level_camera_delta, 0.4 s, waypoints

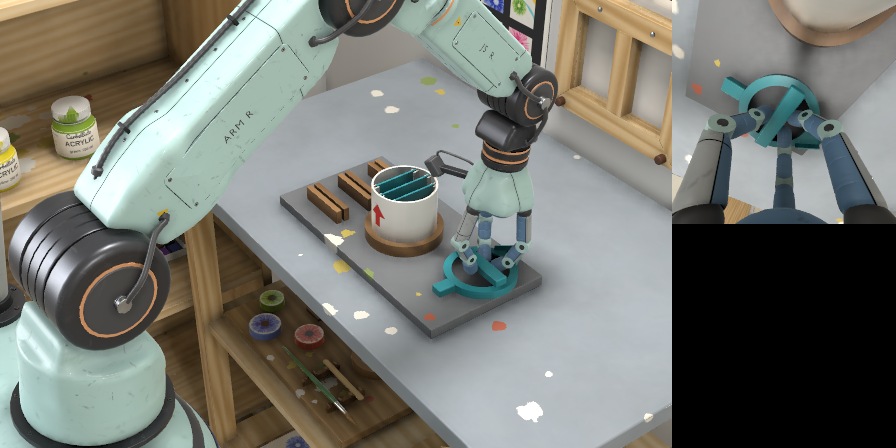R 180 899 1146, -10 99 -6, 83 12 55, 18, tips 0 -24 148, 10 7 148, -13 8 146. Base. Camera 1762, -1 59 81, 100 2 0

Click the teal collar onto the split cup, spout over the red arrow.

R500501500500500500482t500515493i483489488m513491492 B500500500
